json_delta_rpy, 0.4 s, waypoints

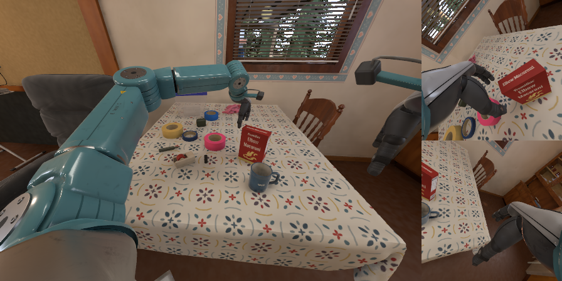R 581 23 310, 0 0 -100, 100 0 0, 96, tips 15 -12 123, 21 106 124, 4 106 125. L 666 412 216, 1 0 -100, -92 -40 -1, 69, tips 15 -6 124, 24 -90 126, 7 -89 125. Camera 197 69 479, 54 64 -54, 77 -64 0

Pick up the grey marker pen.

{"right": {"position": {"x": 0.1, "y": -0.1, "z": 0.4}}, "left": {"position": {"x": -67.8, "y": 77.4, "z": -17.8}, "rotation": {"roll": 0.0, "pitch": 0.4, "yaw": 12.3}, "grip": 0.65, "thumb": {"thumb_x": -0.1, "thumb_y": -4.2, "thumb_z": 0.5}, "index": {"index_x": 0.0, "index_y": 3.2, "index_z": 0.0}, "middle": {"middle_x": 0.0, "middle_y": 3.5, "middle_z": 0.0}}}
